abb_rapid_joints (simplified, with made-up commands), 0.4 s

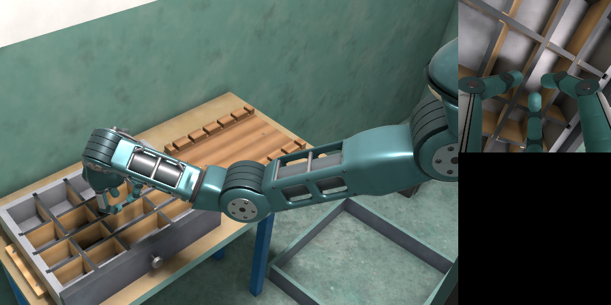R joints -3 51 55 -33 -80 -149, 657 -56 93, -12 -20 -97, -83 56 -1, 25, tips 0 -26 151, 16 9 151, -16 9 151. Torso joints 654. Base. Camera 273 624 895, 16 -74 -65, -97 -25 5
MoveAbsJ [-3.1,51.1,55.4,-33.1,-79.6,-149.5], v10, fine, tool0;
g_MoveTo 25.1;
Set_thumb [0.0,-26.2,151.5];
Set_index [15.7,9.1,150.9];
Set_middle [-15.8,9.1,150.8];
Set_torso [653.8];
Set_base [0.0,0.0,0.0];

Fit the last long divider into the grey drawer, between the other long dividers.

MoveAbsJ [-3.7,48.1,75.5,-32.9,-94.4,-158.4], v300, fine, tool0;
g_MoveTo 84.8;
Set_thumb [0.0,-56.2,152.3];
Set_index [45.0,25.7,151.9];
Set_middle [-45.3,26.3,152.1];
